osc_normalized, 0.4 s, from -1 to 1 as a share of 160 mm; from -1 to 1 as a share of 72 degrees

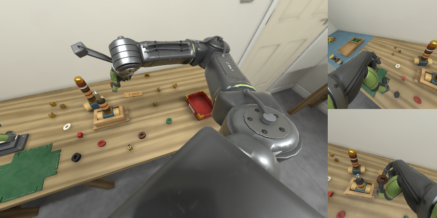R 478 -146 212, 21 33 -92, 83 -55 -1, 13, tips 17 27 107, 19 65 108, 6 45 63, -10 43 56, -22 42 51. L 483 175 236, 16 -35 -92, -91 -41 0, 30, tips 16 -16 107, 16 -78 107, 6 -43 74, -10 -40 66, -21 -39 60. Base. Head -41 53. Camera 78 -48 547, 45 -40 -80, -66 -75 0

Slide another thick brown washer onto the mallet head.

[0.084, 0.237, 0.025, 0.000, 0.000, 0.000, 1.00, 0.000, 0.000, 0.000, 0.000, 0.000, 0.000, 0.000, 0.000, 0.000, 0.000, 0.000, 0.000, 0.000, 0.000, 0.000, 0.000, 0.003, -0.001, 0.000, 0.000, 0.000, 0.38, 0.000, 0.000, 0.000, 0.000, 0.000, 0.000, 0.000, 0.000, 0.000, 0.000, 0.000, 0.000, 0.000, 0.000, 0.000, 0.000, 0.000, 0.000, 0.000, 0.000]
